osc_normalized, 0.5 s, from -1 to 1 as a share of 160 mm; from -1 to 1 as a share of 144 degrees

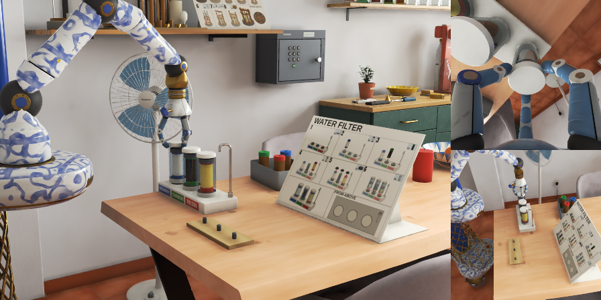R 447 301 169, 0 -1 -100, -65 76 -1, 52, tips 0 -32 146, 31 16 146, -30 18 146. Base. Camera 671 -1497 519, -4 98 -20, 100 4 0

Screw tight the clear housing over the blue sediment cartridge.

[-0.007, -0.007, -0.002, 0.002, -0.003, -0.438, 0.47, 0.000, 0.000, 0.000, -0.001, 0.007, 0.006, -0.008, 0.003, 0.006, 0.000, 0.000, 0.000]
